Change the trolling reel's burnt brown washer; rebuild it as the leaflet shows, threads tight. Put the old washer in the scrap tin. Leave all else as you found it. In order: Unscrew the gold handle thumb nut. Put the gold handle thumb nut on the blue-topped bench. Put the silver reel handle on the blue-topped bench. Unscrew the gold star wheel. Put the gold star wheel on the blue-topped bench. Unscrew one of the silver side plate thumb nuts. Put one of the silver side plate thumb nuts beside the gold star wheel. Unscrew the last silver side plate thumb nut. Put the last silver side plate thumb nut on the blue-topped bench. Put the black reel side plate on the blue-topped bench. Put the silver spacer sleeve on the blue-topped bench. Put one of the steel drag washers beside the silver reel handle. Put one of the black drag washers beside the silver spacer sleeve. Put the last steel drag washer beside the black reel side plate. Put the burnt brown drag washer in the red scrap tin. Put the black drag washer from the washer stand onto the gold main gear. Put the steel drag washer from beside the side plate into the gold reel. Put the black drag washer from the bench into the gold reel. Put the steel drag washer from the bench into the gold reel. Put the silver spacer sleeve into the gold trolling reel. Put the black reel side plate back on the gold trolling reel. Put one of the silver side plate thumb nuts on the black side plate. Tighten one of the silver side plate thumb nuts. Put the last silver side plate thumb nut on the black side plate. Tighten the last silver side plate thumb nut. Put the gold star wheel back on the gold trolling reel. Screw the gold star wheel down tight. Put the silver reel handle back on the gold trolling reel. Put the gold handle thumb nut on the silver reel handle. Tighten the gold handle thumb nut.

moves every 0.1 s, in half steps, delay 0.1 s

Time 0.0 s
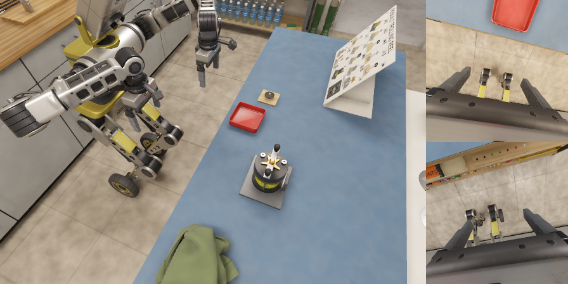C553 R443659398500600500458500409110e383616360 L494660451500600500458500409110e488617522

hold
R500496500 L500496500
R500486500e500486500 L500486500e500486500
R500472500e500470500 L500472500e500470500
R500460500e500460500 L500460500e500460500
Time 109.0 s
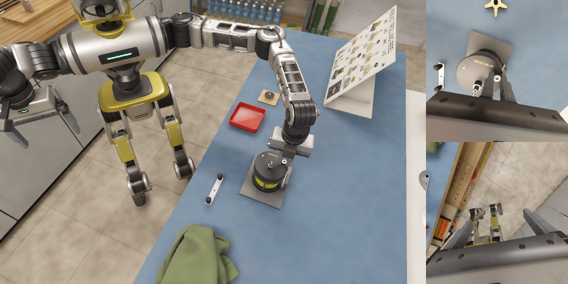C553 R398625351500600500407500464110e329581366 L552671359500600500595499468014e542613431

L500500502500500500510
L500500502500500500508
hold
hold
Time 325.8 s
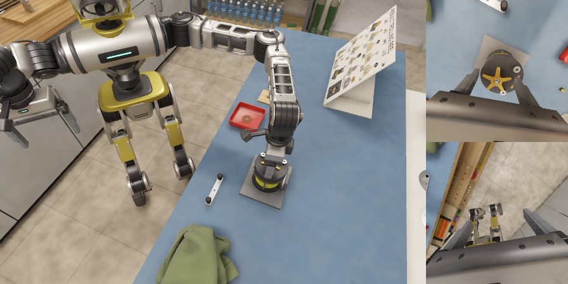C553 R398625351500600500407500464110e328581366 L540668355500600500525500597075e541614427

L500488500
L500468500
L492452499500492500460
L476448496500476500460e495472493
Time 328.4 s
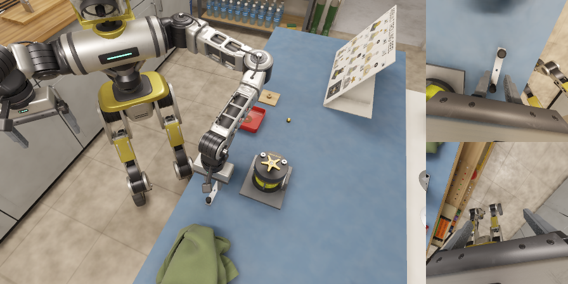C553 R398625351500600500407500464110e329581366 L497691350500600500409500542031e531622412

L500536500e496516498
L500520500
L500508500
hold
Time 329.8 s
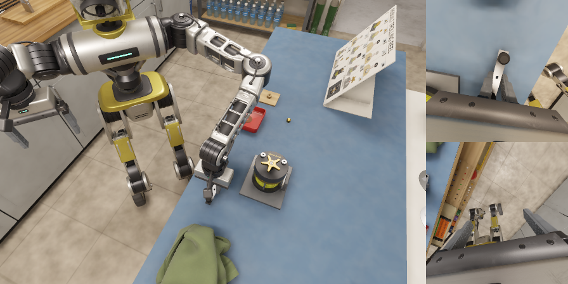C553 R398625351500600500407500464110e329581366 L497695350500600500409500541018e531625411

L500410500
Re498500500 L504402500e507452507
L512402501e507450511
L530410503e511460517
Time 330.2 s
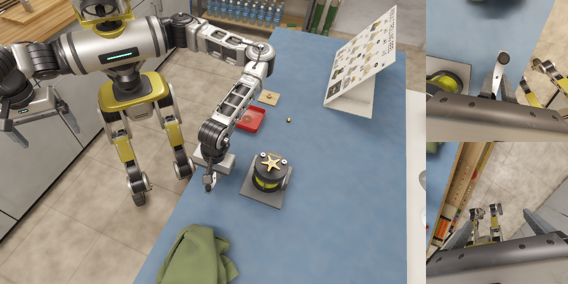C553 R398625351500600500407500464110e329581366 L498675350500600500409500541018e533616413

L552424507e514468523
L574444509
L585464510
L593482510
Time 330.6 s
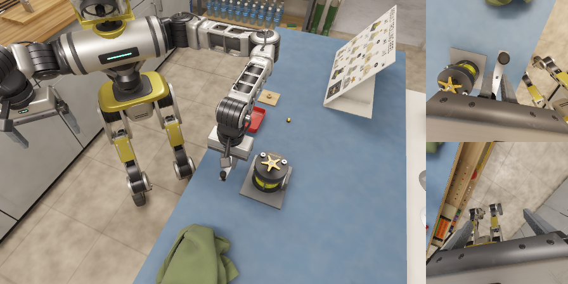C553 R398625351500600500407500464110e329582366 L511660351500600500409500541018e536609418

L597494513
L595500513
L589502510e510498521
L572502508
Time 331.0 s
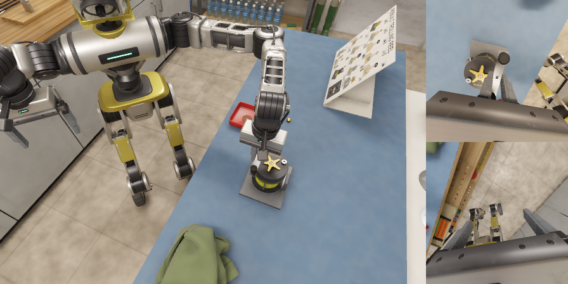C553 R398625351500600500407500464110e329581366 L532659354500600500409500541018e540609425

L546498506
L522500504
L508500501
hold
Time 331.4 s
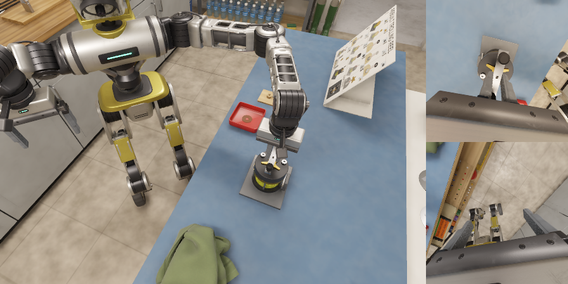C553 R398625351500600500407500464110e329581366 L541659355500600500409500541018e541609427

hold
hold
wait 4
L498508500
L498518500
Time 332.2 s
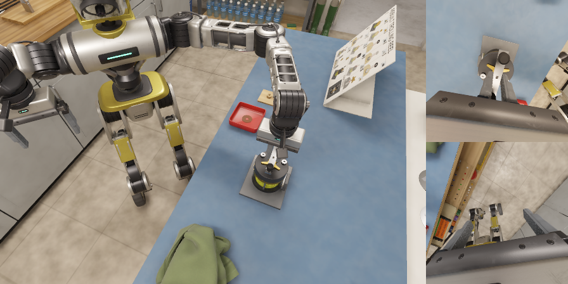C553 R398625351500600500407500464110e329581366 L541659355500600500409500541018e541609427

L500518500
L500514500
L500512500
L500512500
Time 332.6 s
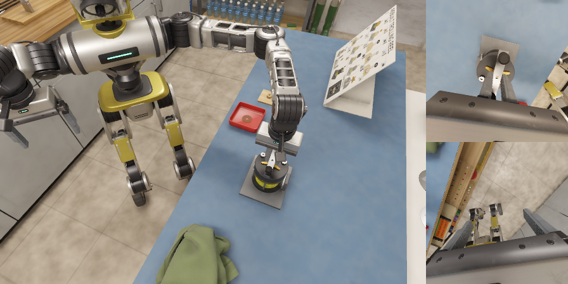C553 R398625351500600500407500464110e329581366 L541663355500600500409500541018e541611427

L500512500
L500510500
L500506500
hold
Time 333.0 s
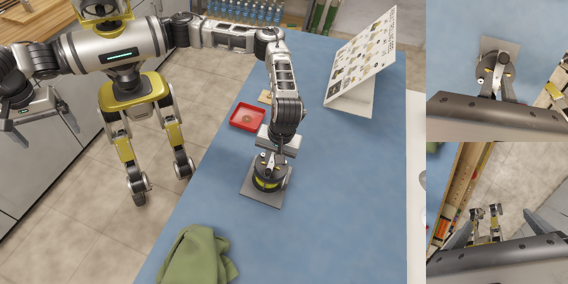C553 R398625351500600500407500464110e329581366 L541665355500600500409500541018e541612427

hold
L500500500500500500514
hold
hold
hold
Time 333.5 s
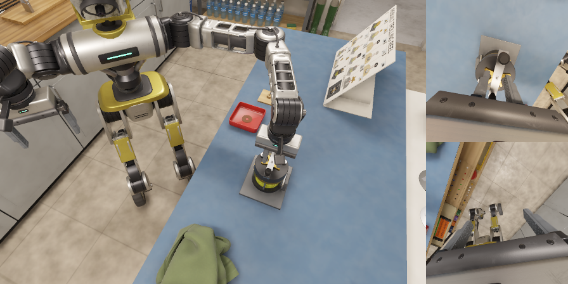C553 R398625351500600500407500464110e329581366 L541665355500600500409500541032e541612427

L500488500
L500466500
L502450502500498500500
L503444506500492500500
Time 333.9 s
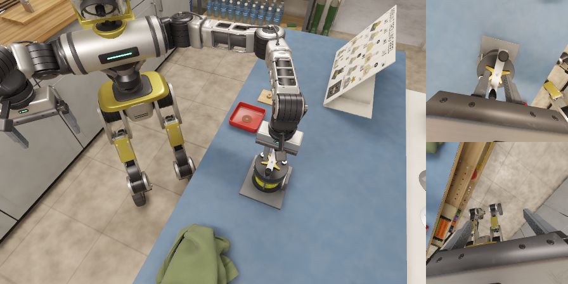C553 R398625351500600500407500464110e329581366 L541659355500600500409500541032e541610427

L512452525500484500495
L525472554500472500500e519488554
L535488575500466502500e525498577
L540496586500464502500e523502582
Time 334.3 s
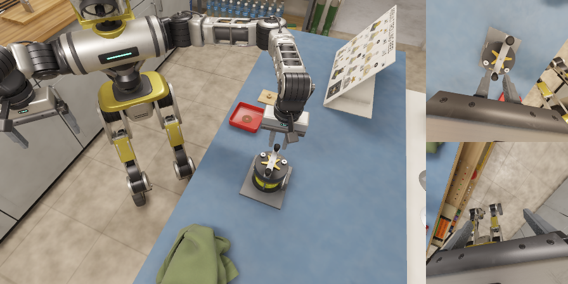C553 R398625351500600500407500464110e329581366 L546651366500600500403500523027e544607437

L540500588500464500500
L540500590500464500500
L542500590502464500500
L542500590502464500500
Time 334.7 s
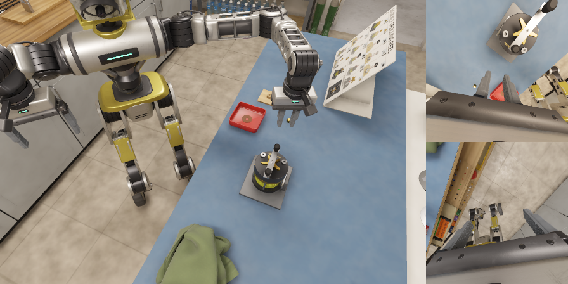C553 R398625351500600500407500464110e329582366 L555651386500600500400500494027e547610457

L540500588502466500500
L540500588500466500500
L540502588500464500500
L541506584500464500500
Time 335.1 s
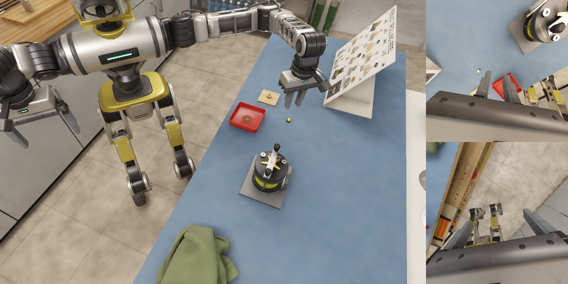C553 R398625351500600500407500464110e329582366 L563652403500600499404500471027e547613470

L537514576502464500500
L530524567502464500500
L525538554500464500500
L520550544500464500500
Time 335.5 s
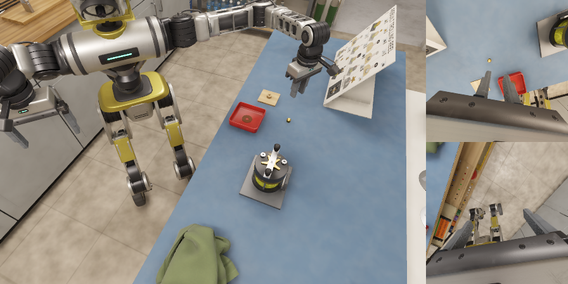C553 R398625351500600500407500464110e329582366 L571656420500600500416500445027e543617483

L515564531500464500500
L510576521500466500500
L505584510500466500500
L502590504500464500500
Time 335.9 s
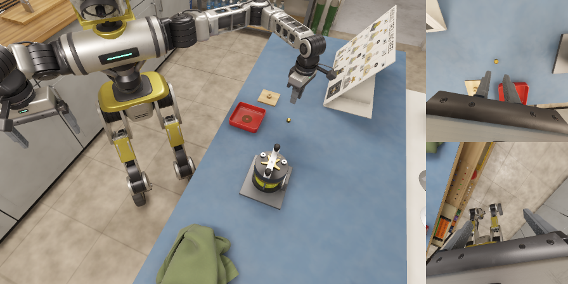C553 R398625351500600500407500464110e329582366 L574671426500600500434500425027e540618490

L500582502500470500500
L500560500500478500500
L500536500500486500500
hold
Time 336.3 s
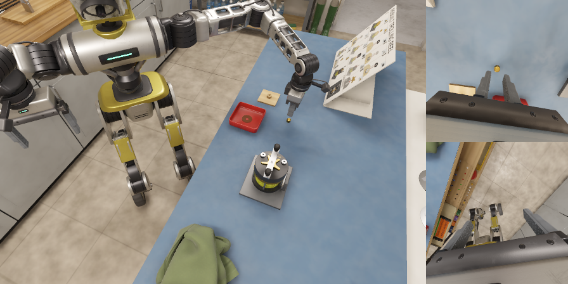C553 R398625351500600500407500464110e329582366 L574687426500600500451500413027e541618489

hold
hold
hold
hold
L500518500
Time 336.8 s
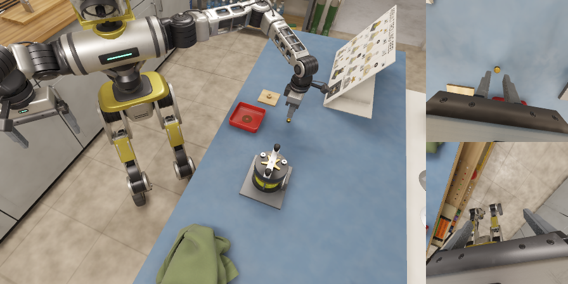C553 R398625351500600500407500464110e329582366 L574688426500600500452500412027e541618489

L500536500
L500542498
L500538500
L500528500
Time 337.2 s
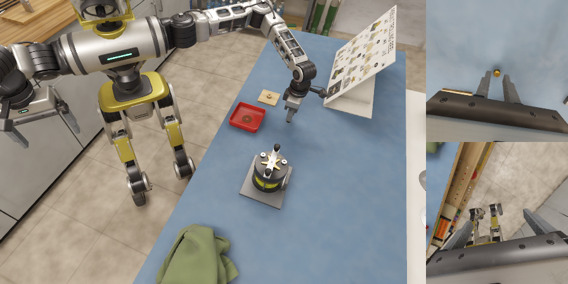C553 R398625351500600500407500464110e329582366 L574694426500600500452500412027e542618487

L500518500
hold
hold
L498500500500500500483
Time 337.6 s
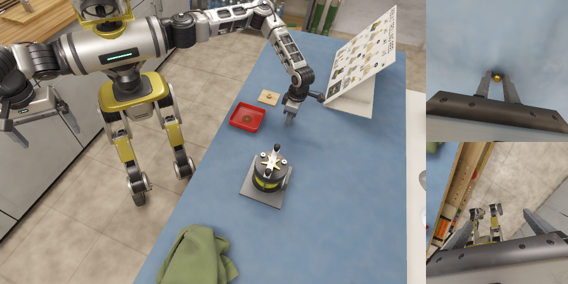C553 R398625351500600500407500464110e329582366 L574698426500600500452500412027e542618486

hold
hold
hold
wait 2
L500474500500496500500
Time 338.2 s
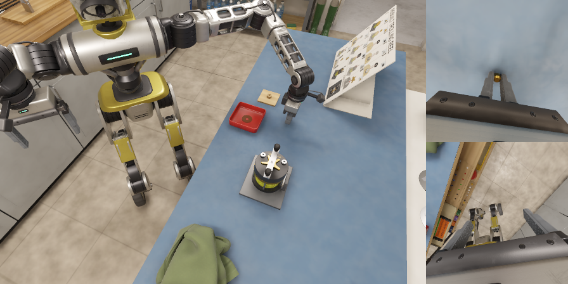C553 R398625351500600500407500464110e329582366 L573698426500600500452500412015e542618486

L500448500500490500500
L500424500500478500500
L502408500500468500500
Re500500498 L500402498500464500500e495506510
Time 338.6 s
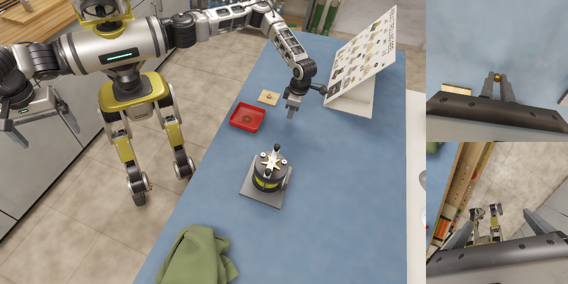C553 R398625351500600500407500464110e329582366 L573688426500600500460500408015e541618489

L498404496502464500500
L493412487502464500500
L488424477500464500500
L483438464500464500500
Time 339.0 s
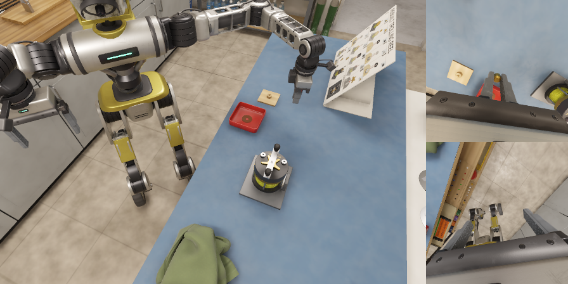C553 R398625351500600500407500464110e329582366 L573667425500600500487500401015e541618489

L480452454500464502500
L473466441500464502500
L466476429500464500500
L463488418500466500500
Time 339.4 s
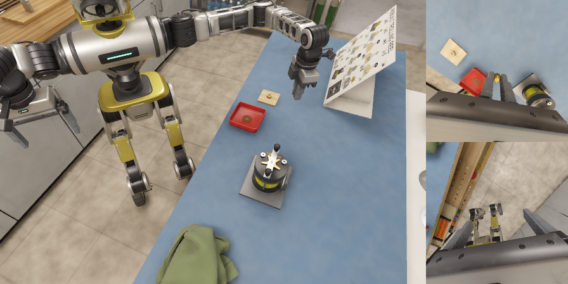C553 R398625351500600500407500464110e329582366 L568655415500600500515500401015e544616481

L460496412500464500500
L458500408500464500500
L458500408500464500500e505476422
L458500408498464500500e501478422
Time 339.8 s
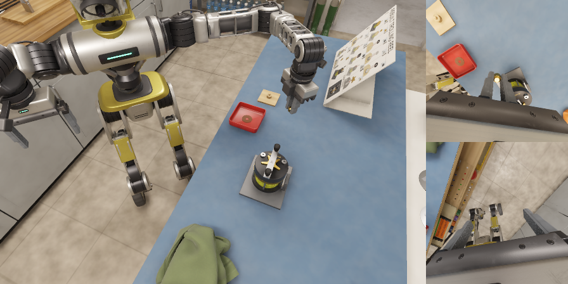C553 R398625351500600500407500464110e329582366 L559654396500600500541500409015e547612465

L458498408498464500500e495482417
L458502410500464500500e491490417
L458500410500464500500e485492416
L458502410498464500500e479490418
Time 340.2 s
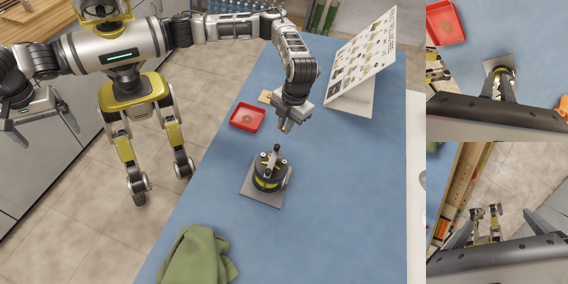C553 R398625351500600500407500464110e329582366 L550654375500600501565501424015e546608446

L461500416498468498500e475490421
L470498437500476500500
L482500460500484500500
L492500481498492500500
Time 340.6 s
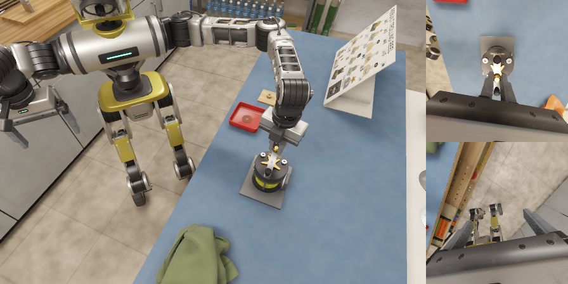C553 R398625350500600500407500464110e329581366 L542654357500600501581501442015e541606429

hold
hold
hold
hold
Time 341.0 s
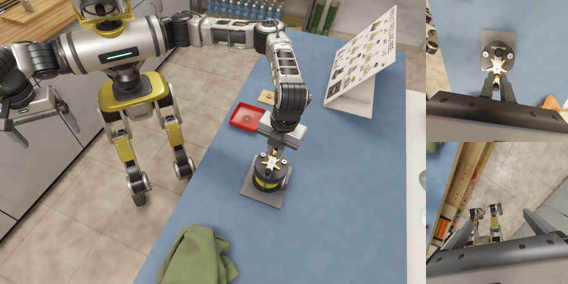C553 R398625351500600500407500464110e329581366 L541654355500600500583500444015e540606427

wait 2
L500518500
L500534500
L502534500
L502526500
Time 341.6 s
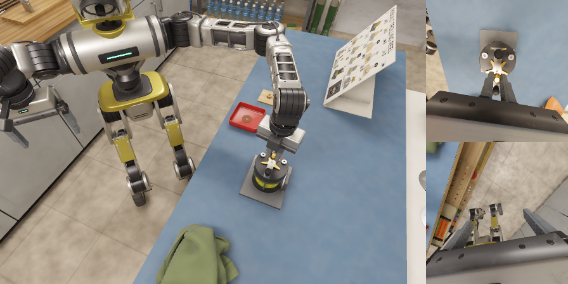C553 R398625351500600500407500464110e329582366 L541658355500600500583500444015e541608427

L500518500
L500514500
L500512500
L500510500
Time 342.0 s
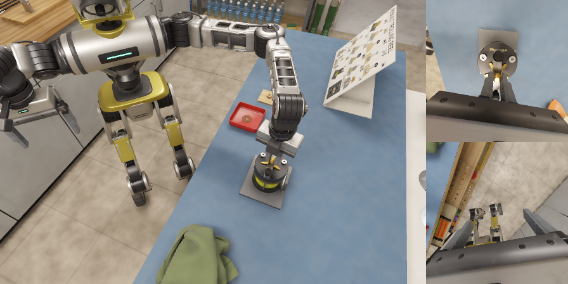C553 R398625351500600500407500464110e329581366 L541662355500600500583500444015e541610427

L500506500
hold
hold
L500502500500546500500
L500502500500594500500e500498502
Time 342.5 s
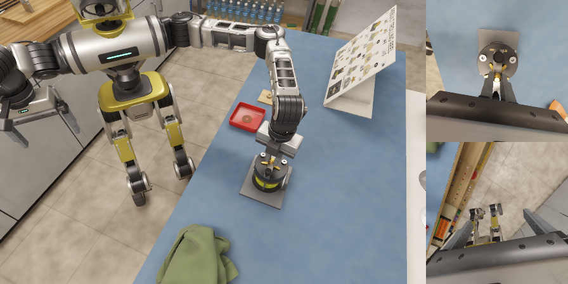C553 R398625351500600500407500464110e329581366 L541663355500600500583500444015e541610427

L500502500500608500500
L500502500500608500500
L500502500500610500500
L500502500500610500500e500496502
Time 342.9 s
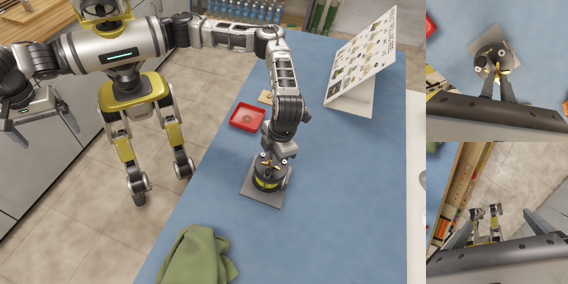C553 R398625351500600500407500464110e329582366 L541663355500600500521500402015e541611427

L500502500500610500500
L500502500500610500500
L500502500500610500500
L500502500500610500500
